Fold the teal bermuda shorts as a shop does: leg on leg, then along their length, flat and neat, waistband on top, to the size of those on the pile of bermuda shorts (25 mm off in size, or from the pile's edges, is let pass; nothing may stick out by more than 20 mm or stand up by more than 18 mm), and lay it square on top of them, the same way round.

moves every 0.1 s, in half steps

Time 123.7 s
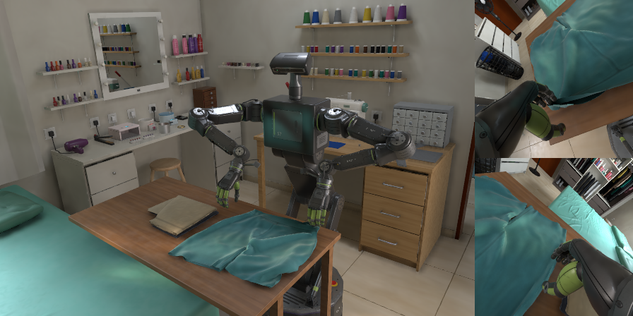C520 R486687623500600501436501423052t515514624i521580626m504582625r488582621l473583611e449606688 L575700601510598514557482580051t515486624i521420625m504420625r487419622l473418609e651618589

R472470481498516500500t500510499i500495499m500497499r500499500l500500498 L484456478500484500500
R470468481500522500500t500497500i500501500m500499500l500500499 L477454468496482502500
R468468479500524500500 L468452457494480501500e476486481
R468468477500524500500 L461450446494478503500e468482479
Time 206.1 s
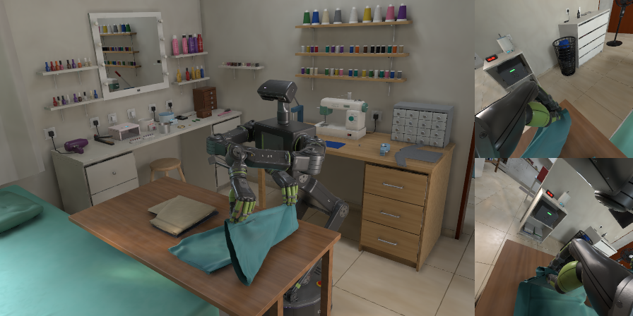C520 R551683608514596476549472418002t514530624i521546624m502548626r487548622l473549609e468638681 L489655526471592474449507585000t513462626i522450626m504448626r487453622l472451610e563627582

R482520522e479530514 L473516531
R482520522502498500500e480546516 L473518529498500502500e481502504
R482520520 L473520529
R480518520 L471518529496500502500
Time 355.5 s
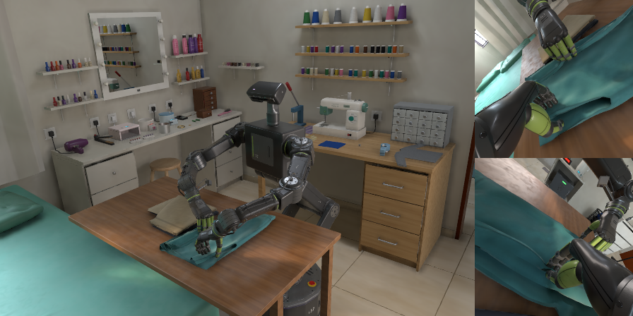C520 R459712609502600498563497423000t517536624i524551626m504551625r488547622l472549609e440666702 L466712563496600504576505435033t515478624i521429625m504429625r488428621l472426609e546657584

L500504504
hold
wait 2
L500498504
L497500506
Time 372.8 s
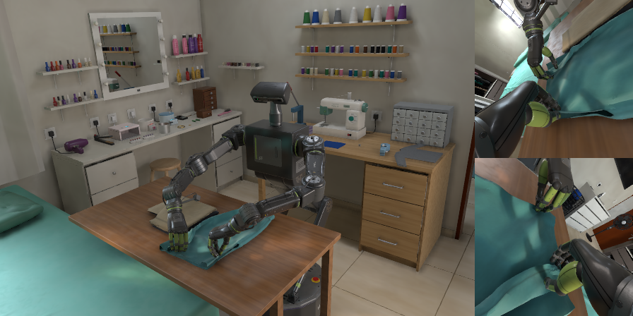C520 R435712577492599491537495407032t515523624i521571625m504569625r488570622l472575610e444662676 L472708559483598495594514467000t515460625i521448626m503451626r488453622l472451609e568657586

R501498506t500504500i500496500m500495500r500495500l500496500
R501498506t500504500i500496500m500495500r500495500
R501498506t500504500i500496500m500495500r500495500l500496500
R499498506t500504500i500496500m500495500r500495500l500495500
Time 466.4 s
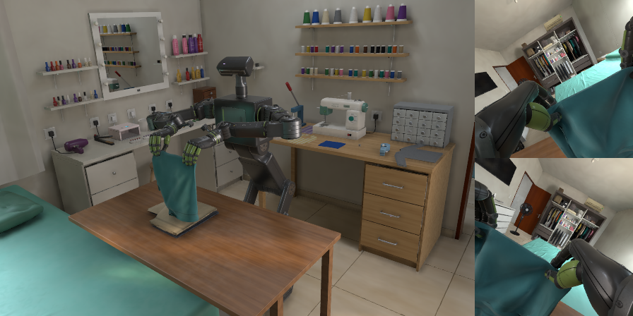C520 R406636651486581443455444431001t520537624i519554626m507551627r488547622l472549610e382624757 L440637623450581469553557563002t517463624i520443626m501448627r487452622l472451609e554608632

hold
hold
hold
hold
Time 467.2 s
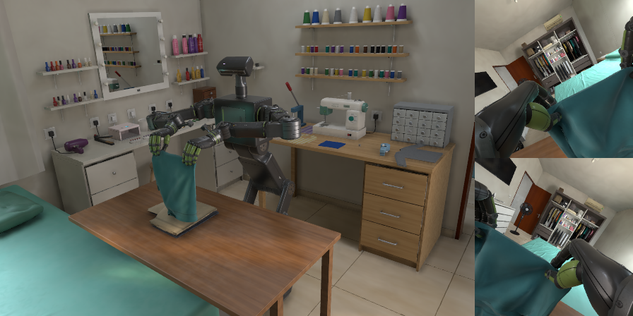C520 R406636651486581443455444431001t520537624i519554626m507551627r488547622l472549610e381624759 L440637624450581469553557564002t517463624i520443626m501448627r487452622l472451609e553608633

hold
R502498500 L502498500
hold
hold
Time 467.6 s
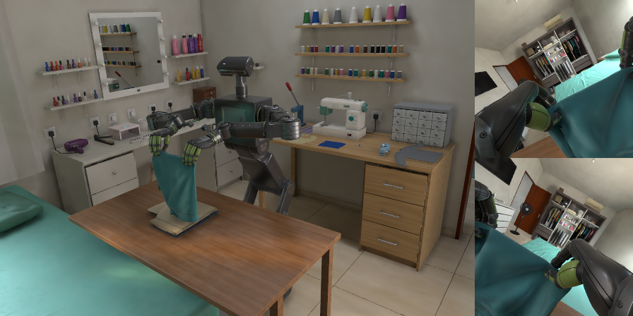C520 R407636651486581443455444430001t520537624i518554626m507551627r488547622l472549610e381624759 L441638623450581469552556564002t517463624i520443626m501448627r487452622l472451609e552608633

hold
hold
R502496504
hold
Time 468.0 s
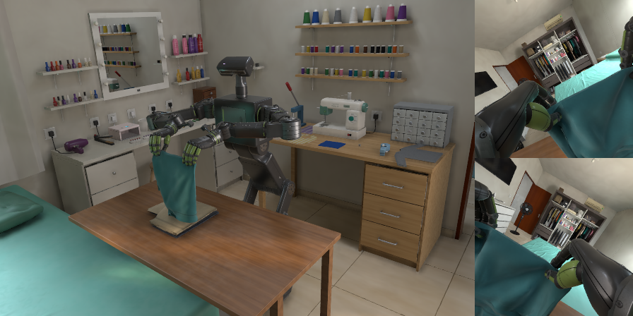C520 R407636651486581443455444431001t520537624i518554626m507551627r488547622l472549610e381624759 L441638623450581469552556564002t517463624i520443626m501448627r487452622l472451609e552608633

hold
hold
hold
hold
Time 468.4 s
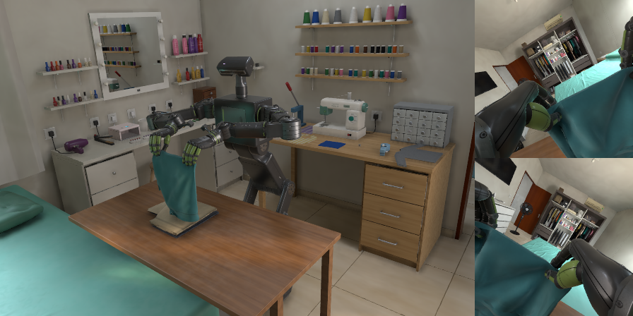C520 R407636651486581443455444431001t520537624i518554626m507551627r488547622l472549610e381624759 L441638623450581469552556564002t517463624i520443626m501448627r487452622l472451609e552608633

hold
hold
hold
hold
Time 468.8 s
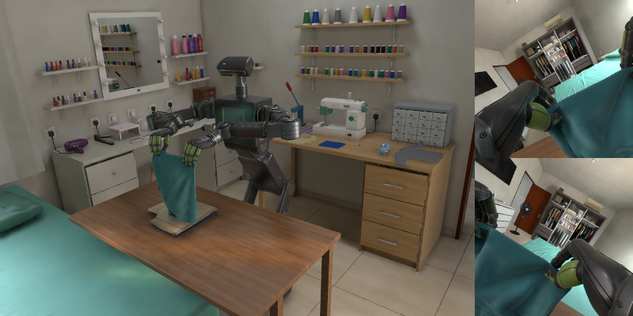C520 R407636651486581443455444431001t520537624i518554626m507551627r488547622l472549610e381624759 L441638623450581469552556564002t517463624i520443626m501448627r487452622l472451609e552608633

hold
hold
hold
hold
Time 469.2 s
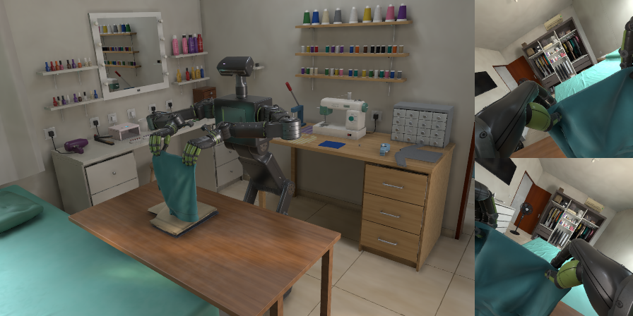C520 R407636651486581443455444431001t520537624i518554626m507551627r488547622l472549610e381624759 L441638623450581469552556564002t517463624i520443626m501448627r487452622l472451609e552608633

hold
hold
hold
hold
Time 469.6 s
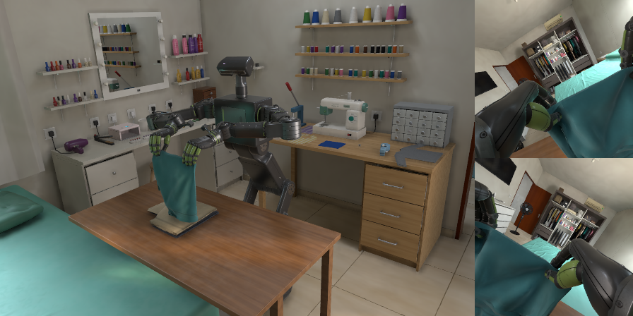C520 R407636651486581443455444431001t520537624i518554626m507551627r488547622l472549610e381624759 L441638623450581469552556564002t517463624i520443626m501448627r487452622l472451609e552608633

hold
hold
hold
hold
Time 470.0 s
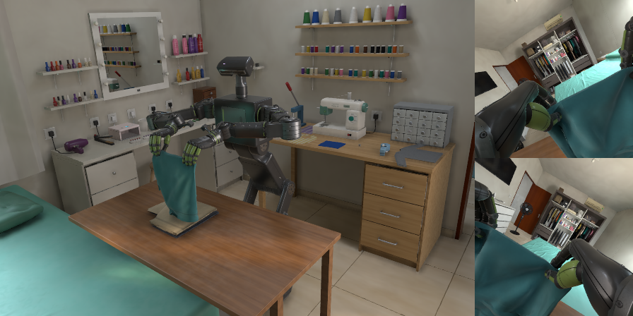C520 R407636651486581443455444431001t520537624i518554626m507551627r488547622l472549610e381624759 L441638623450581469552556564002t517463624i520443626m501448627r487452622l472451609e552608633

hold
hold
hold
hold
hold
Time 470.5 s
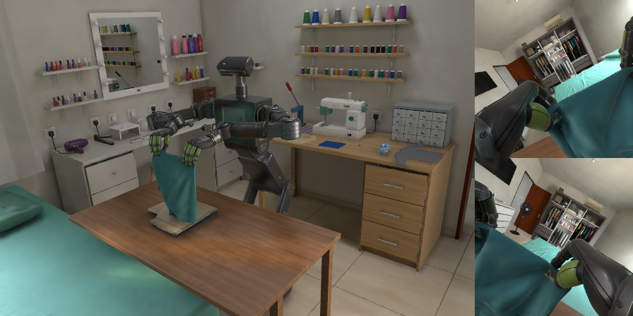C520 R407636651486581443455444431001t520537624i518554626m507551627r488547622l472549610e381624759 L441638623450581469552556564002t517463624i520443626m501448627r487452622l472451609e552608633

hold
hold
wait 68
R498496502 L500496502
R494496499 L496496500
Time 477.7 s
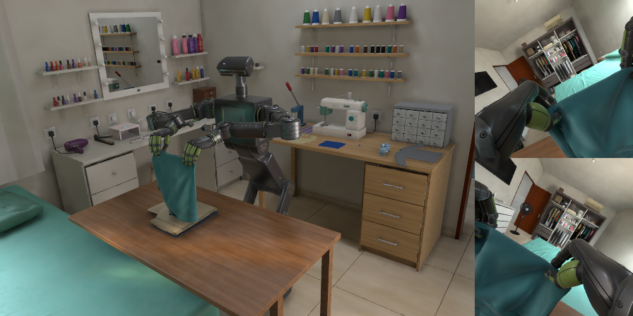C520 R406636651486581443455444430001t520537624i518554626m507551627r488547622l472549610e381624759 L440638623450581469552556564002t517463624i520443626m501448627r487452622l472451609e552608633

R490496497 L492496495
R486498495 L489498493
R483498490 L483498490
R479498488 L481498488
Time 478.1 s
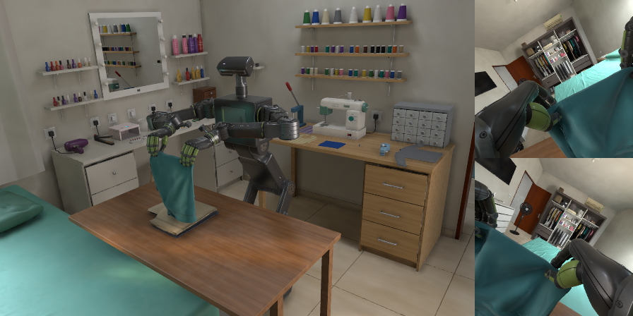C520 R404636650486581443455444430001t520537624i518554626m507551627r488547622l472549610e381624759 L438638622450581469553556564002t517463624i520443626m501448627r487452622l472451609e550609633

R477496488 L479498486
R477496488 L477498486
R475496485 L477496486
R475498485 L477496486
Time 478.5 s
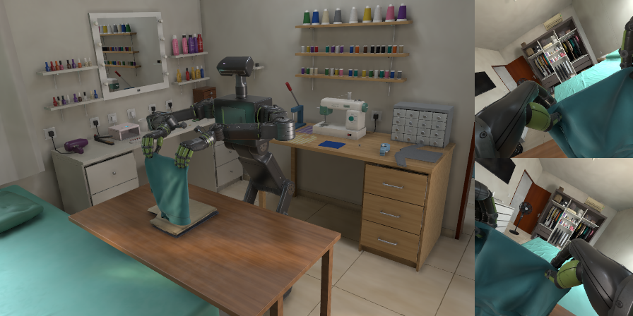C520 R398636645486581444455444430001t520537624i518554626m507551627r488547622l472549610e382624758 L432638618450581469553556564002t517463624i520443626m501448627r487452622l472451609e546609632

R475498487 L478498484498500502500e478500500
R477496488 L478498484e480498500
R475496485498500502500 L477496486e474496501
R475496485 L477496486
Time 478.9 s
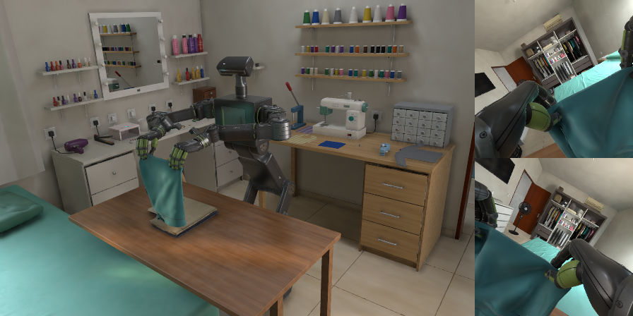C520 R393637642486581443455443431001t520537624i518554627m507551627r488547622l472549610e382624757 L427638614450581469553557563002t517463624i520443626m501448627r487452622l472451609e541609632

R475496485e501492494 L478496484
R475496485 L478496484
R475498485 L478498484
R477498488 L478498484
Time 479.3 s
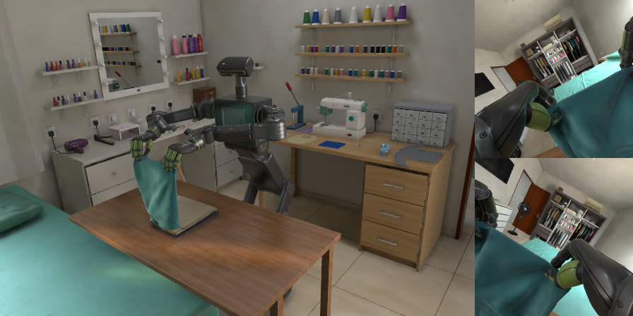C520 R388637638486581443456443431001t520537624i518554627m507551627r488547622l472549610e382623756 L422638611450581469553557563002t517463624i520443626m501448627r487452622l472451609e536609633

R475496487 L477498486
R475496485 L479496486
R475496485 L479496486500500502500
R477496486 L480496484
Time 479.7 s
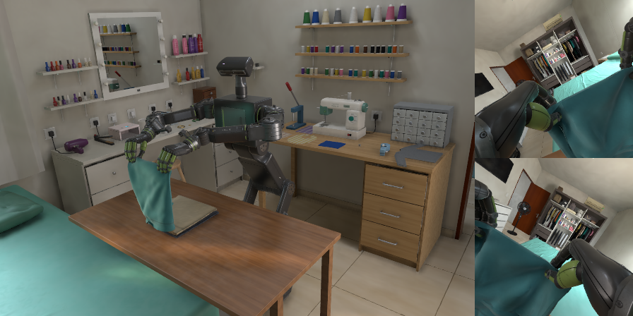C520 R382637634486581443456443431001t520537624i518554627m507551627r488547622l472549610e383623754 L416638607450581469552557563002t517463624i520443626m501448627r487452622l472451609e531609633

R477496488 L480498484
R477496488 L479496486e473496505
R481496490 L483496488
R487496493 L489496491
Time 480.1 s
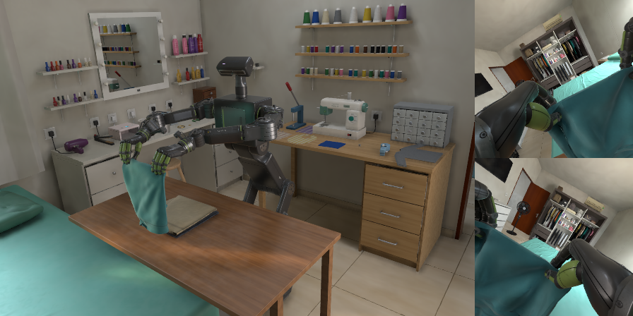C520 R377637631486581443456443431001t520537624i518554627m507551627r488547622l472549610e384622751 L411638603449580469552557563002t517463624i520443626m501448627r487452622l472451609e527609634

R492498497498500500500 L492498495
R494496499 L496496496
hold
hold
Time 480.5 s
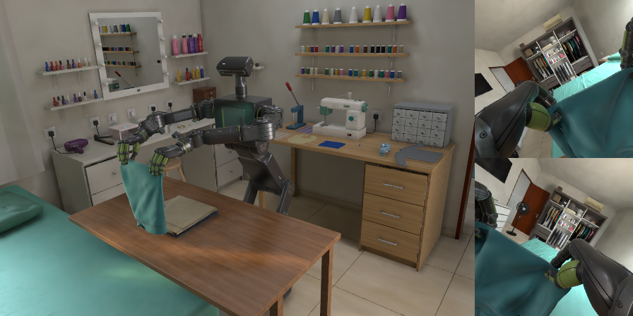C520 R376637630486580442456443431001t520537624i518554626m507551627r488547622l472549610e384622751 L410638602449580469552557563002t517463624i520443626m501448627r487452622l472451609e525609634

hold
hold
hold
hold
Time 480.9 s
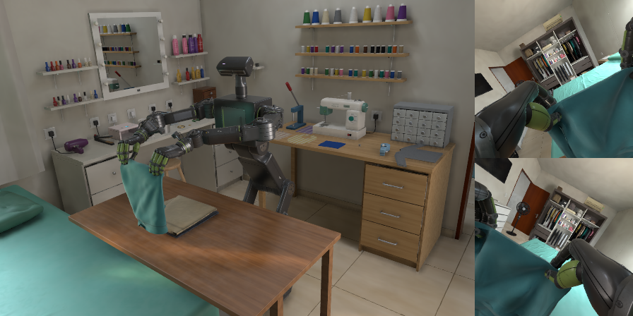C520 R376637630486580442456443431001t520537624i518554627m507551627r488547622l472549610e384622751 L410638602449580469552558563002t517463624i520443626m501448627r487452622l472451609e525609634

hold
hold
hold
hold
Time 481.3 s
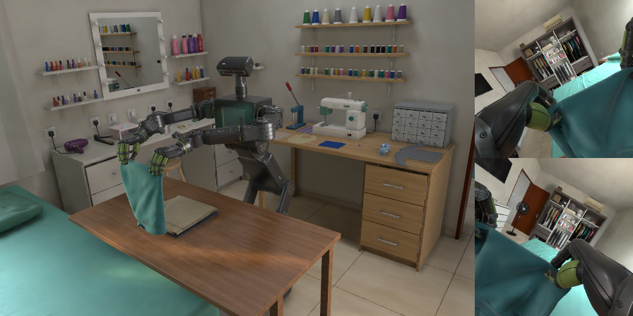C520 R376637630486580442456443431001t520537624i518554627m507551627r488547622l472549610e384622751 L410638602449580469552558563002t517463624i520443626m501448627r487452622l472451609e525609634

hold
hold
hold
hold
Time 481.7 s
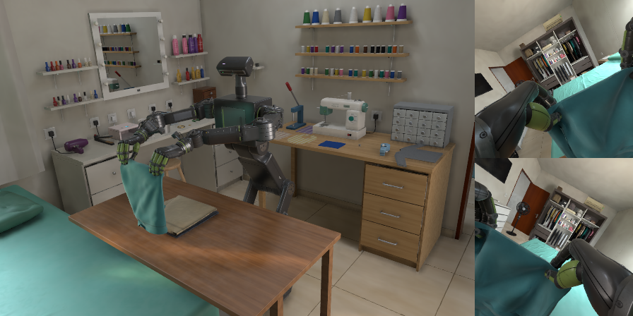C520 R376637630486580442456443431001t520537624i518554626m507551627r488547622l472549610e384622751 L410638602449580469552558563002t517463624i520443626m501448627r487452622l472451609e525609634

hold
hold
hold
hold
hold
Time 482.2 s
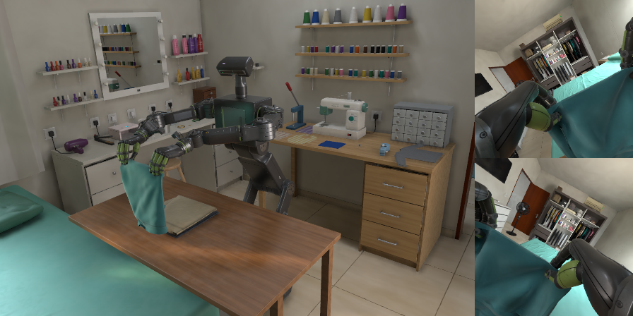C520 R376637630486580442456443431001t520537624i518554626m507551627r488547622l472549610e384622751 L410638602449580469552558563002t517463624i520443626m501448627r487452622l472451609e525609634

hold
hold
hold
hold
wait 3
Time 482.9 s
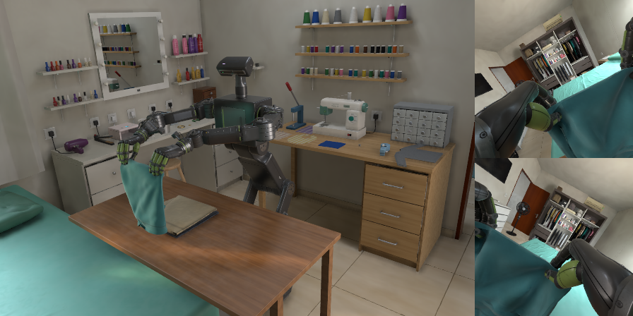C520 R376637630486580442456443431001t520537624i518554626m507551627r488547622l472549610e384622751 L410638602449580469552558563002t517463624i520443626m501448627r487452622l472451609e525609634

hold
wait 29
R502500502 L504500500
R502504502 L504504502
R502510504 L504510502498498502500
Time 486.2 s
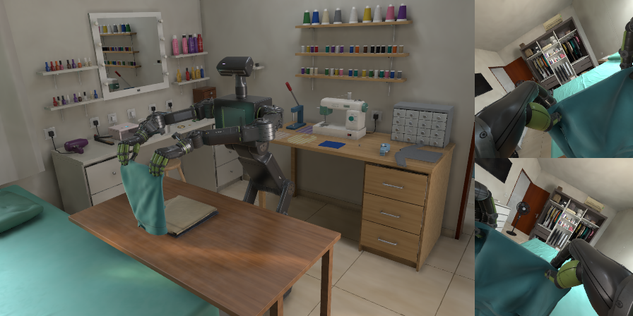C520 R376638630486580442456443431001t520537624i518554627m507551627r488547622l472549610e384623751 L410639602449580468552558563002t517463624i520443626m501448627r487452622l472451609e525610634

R502514504498502502500 L504514502
R504520504 L504520502
R505524507 L506522503
R505524509e502516504 L508526505500500502500
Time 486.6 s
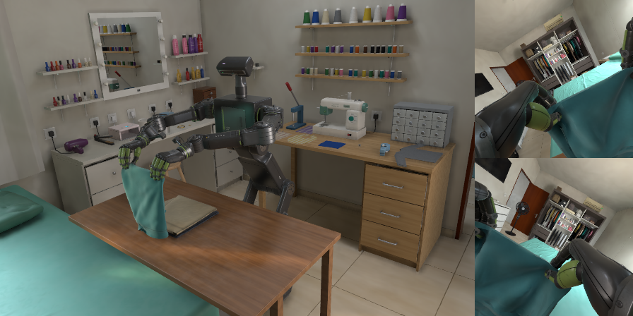C520 R376643630485580442455442432001t520537624i518554627m507551627r488547622l472549610e384626751 L410645603449580468552558563002t517463624i520443626m501448627r487452622l472451609e525613634

R505526509498500502500e499512508 L507524507
R507524511e501518506 L509522509498500502500
R509522513498500502500e501522508 L511520511498498502500
R512516517e501520510 L515516514498498502500
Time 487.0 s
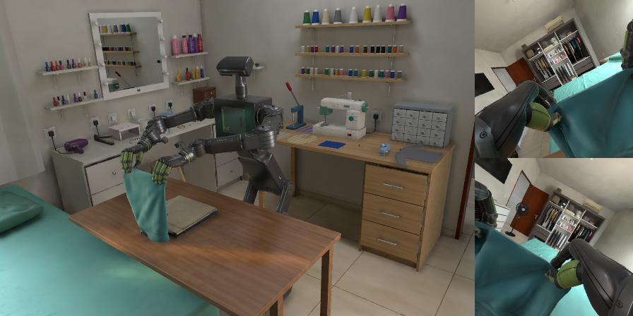C520 R378648632484579440456440433001t520537624i518554627m507551627r488547622l472549610e384630753 L412650604448579467550560562002t517463624i520443626m501448627r487452622l472451609e526617634

R516518522498502502500e498518516 L518518520498500502500
R518516524496502502500 L520514522498500504500
R520518524 L522516522498498502500
R518516524498500500500 L520514520498498502500e510510499
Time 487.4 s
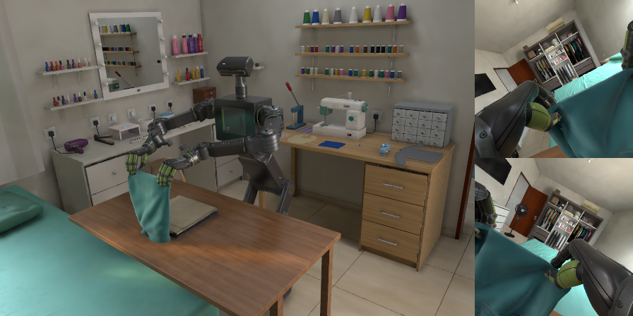C520 R381652636483577439456439434001t520537624i518554627m507551627r488547622l472549610e384634757 L415653609447577465549562561002t517463624i520443626m501448627r487452622l472451609e530621634

R516516524498500502500 L518516520498500502500
R516518522 L518518520498500502500
R516518522498502502500 L518518518
R516518522 L518518518498498502500
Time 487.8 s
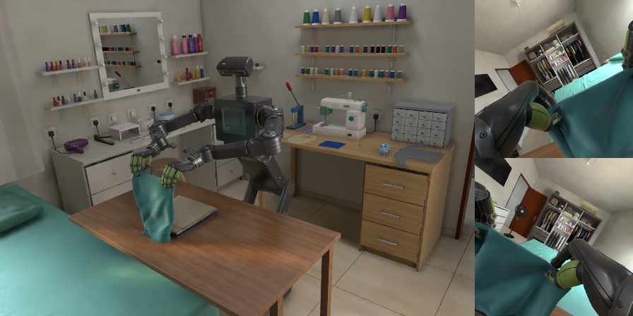C520 R384656641482576438457437435001t520537624i518554627m507551627r488547622l472549610e384638761 L418657613446576464548563561002t517463624i520443626m501448627r487452622l472451609e532624633

R516518522498500500500 L518518518
R514516520498500500500 L516518518
R514516520498500502500 L514516518500500502500
R512514517498500502500 L515514514498500502500
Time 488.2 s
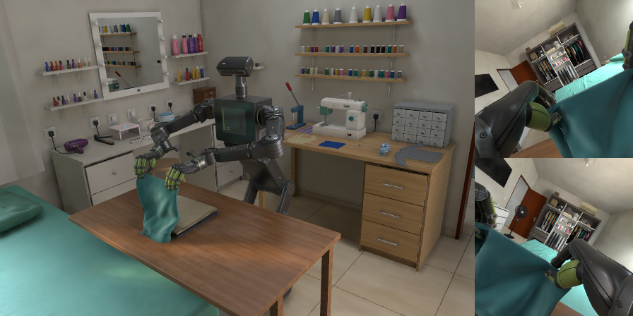C520 R387660644482576437457436436001t520537624i518554627m507551627r488547622l472549610e384642764 L421661616445575463548564560002t517463624i520443626m501448627r487452622l472451609e534627634

R509510513 L513512511
R507506509 L509506507
R505504507 L506504505
hold
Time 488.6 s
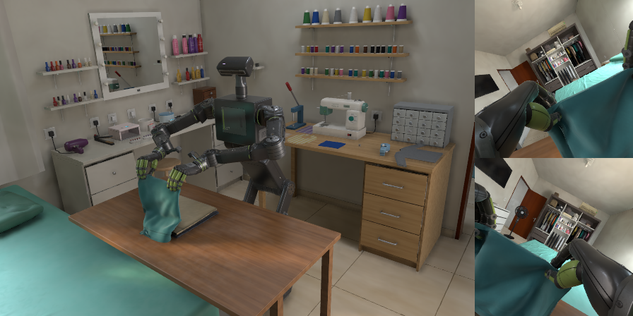C520 R389662645482575437457436436001t520537624i518554627m507551627r488547622l472549610e385644766 L422663618445575463547565560002t517463624i520443626m501448627r487452622l472451609e535629634

hold
R500498504
hold
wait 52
R502500504 L504500502
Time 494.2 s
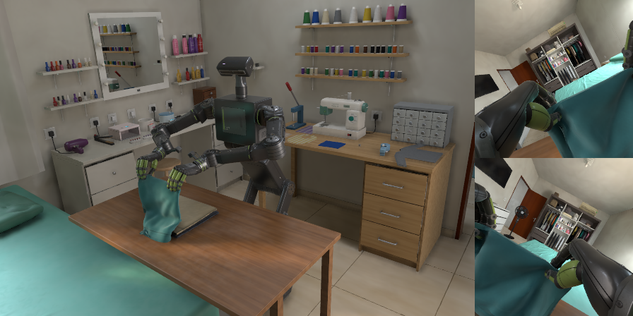C520 R389662646482575437457436436001t520537624i518554627m507551627r488547622l472549610e385644766 L422663618445575463547565560002t517463624i520443626m501448627r487452622l472451609e535629634

R503502506498502500500 L506502505e498496500
R507506511 L509504507
R509508513 L511506509
R511510515500500502500 L513512513500498502500
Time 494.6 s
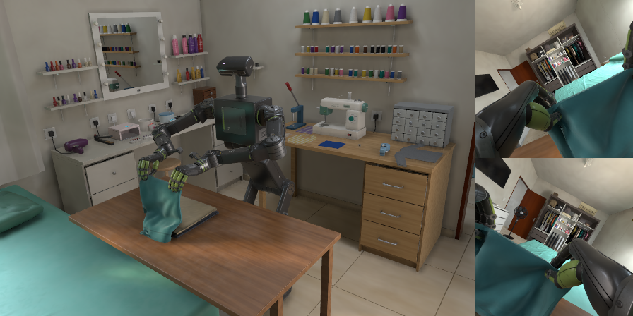C520 R390664647482575436457435437001t520537624i518554627m507551627r488547622l472549610e385646767 L424665619445575463547565560002t517463624i520443626m501448627r487452622l472451609e536629634

R512514517 L515514516498498502500
R514516518 L515514516
R514516520498500500500 L517516516
R514518520e503510512 L516518518
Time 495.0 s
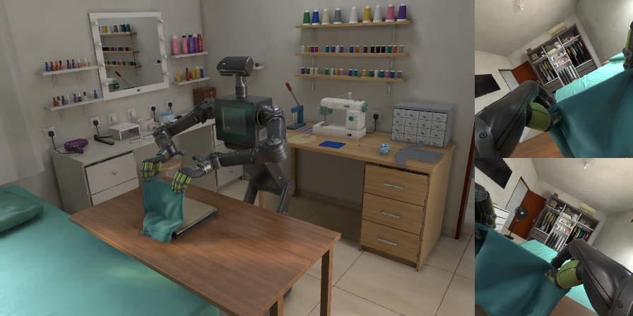C520 R393668651481574435457435437001t520537624i518554627m507551627r488547622l472549610e386648770 L426669623444574462546566560002t517463624i520443626m501448627r487452622l472451609e537633634

R516518520e503510512 L516516518498500502500
R516516520498502502500e505512513 L518518518
R516516522 L518516518
R516518522 L516516518
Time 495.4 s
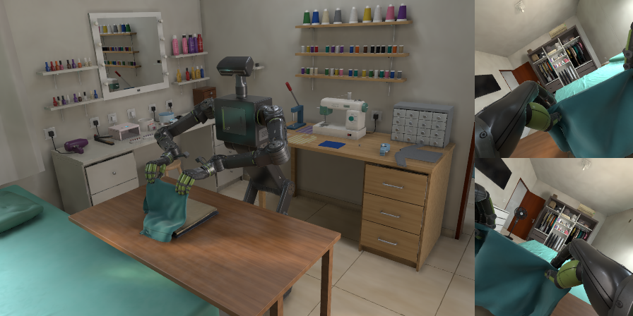C520 R396671655480573435457434438001t520537624i518554627m507551627r488547622l472549610e387651773 L429672627444573462546566559002t517463624i520443626m501448627r487452622l472451609e539635635

R514518521 L516518518
R516516520 L516518518498498502500
R516516520498500502500m498488494 L518518520e504510502
R516516520 L518516520
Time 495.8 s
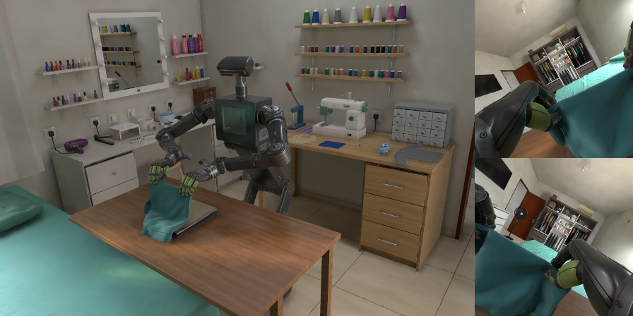C520 R399675658480572434458433439001t520537624i518555627m503551627r488547622l472549610e388654776 L432676631443572461545567559002t517463624i520443626m501448627r487452622l472451609e540638636

R516516522 L516514518
R516516522t499529487i501479491 L518518518498500500500
R516518522 L518518518
R516516520498502502500 L516516518
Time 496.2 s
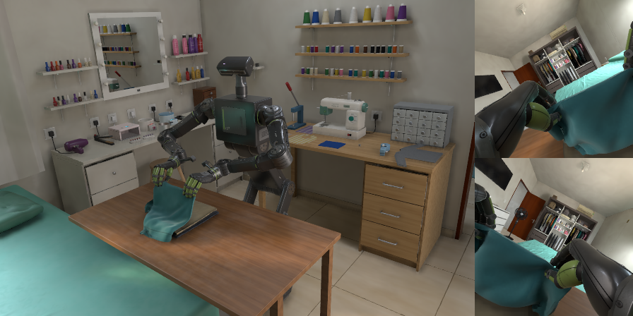C520 R402679663480572434458433439000t521537624i521555627m501550627r488547622l472549610e390656779 L436680634443572460545568558002t517463624i520443626m501448627r487452622l472451609e542641637

R516516520 L516516518500498502500
R516516520498500500500 L516516518
R516516520e505506513 L516518520498500502500
R516518520e505506511 L516516518
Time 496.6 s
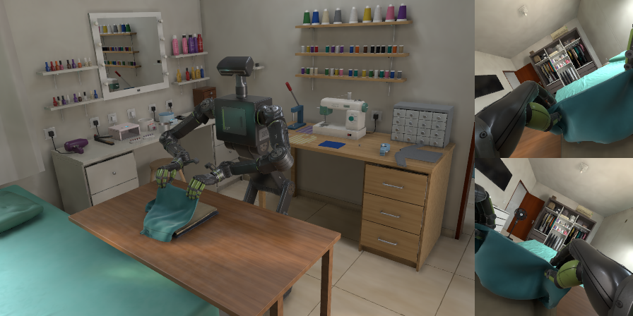C520 R405683666479571433458432440000t521537624i521555627m501550627r488547622l472549610e391659782 L438683638442571459544569558002t517463624i520443626m501448627r487452622l472451609e543644638

R516516520498500502500e507508511 L516518518
R516518520 L516516518
R514518520 L516516518
R514518520 L516518518498500502500e499512506
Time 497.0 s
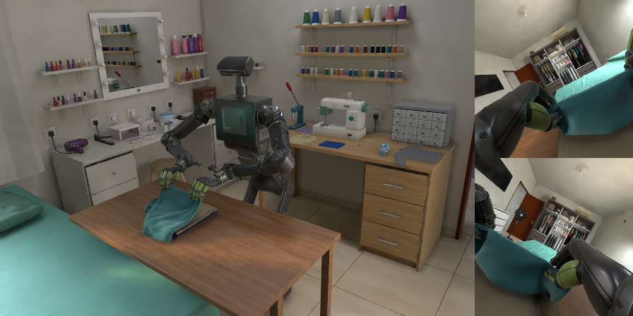C520 R408687670479571432458431441000t521537624i521555627m501550627r488547622l472549610e393661785 L442688642442571459544569557002t517463624i520443626m501448627r487452622l472451609e545647639

R516516520498500502500 L516518518
R516516520 L516518518
R514516520 L516516518500498502500
R514516520 L514516518
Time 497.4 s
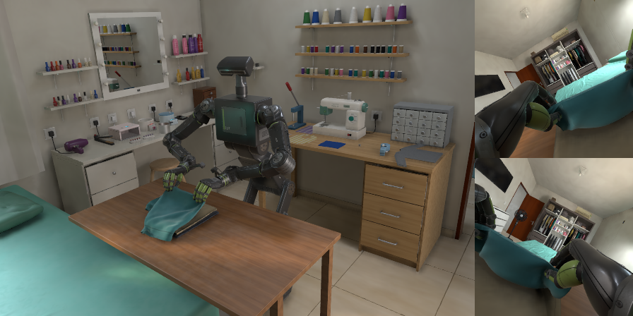C520 R411691673478570432459430442000t521537624i521555627m501550627r488547622l472549610e395663788 L444691645441569458543570557002t517463624i520443626m501448627r487452622l472451609e545650641

R514516520 L514518520
R516518520498502502500 L516516518498500500500
R516516520 L516516518
R516516520 L516516518498500502500
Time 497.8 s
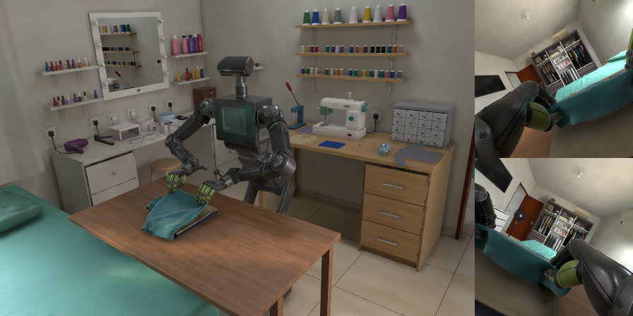C520 R414695678477569431459429443000t521537624i521555627m501550627r488547622l472549610e397666791 L447696649441569458542571556002t517463624i520443626m501448627r487452622l472451609e546653642

R516516520498500500500 L516516520e499510506
R514516518 L516516518
R514514518e503502506 L515512516
R513512515498500502500 L515512516500498502500
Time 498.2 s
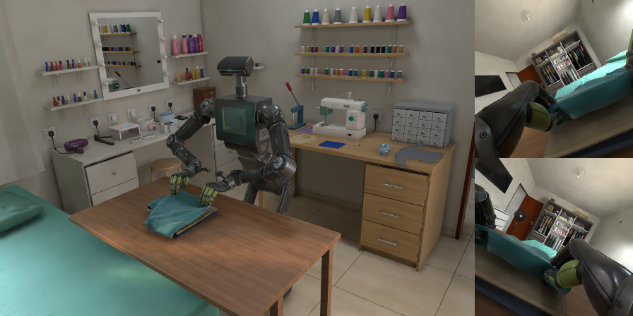C520 R417699681477568431459429443000t521537624i521555627m501550627r488547622l472549610e399667793 L450699653440568457542572556002t517463624i520443626m501448627r487452622l472451609e546656644

R509508513 L511510513
R507506511 L507506509
R505504509 L505502507
L506500505
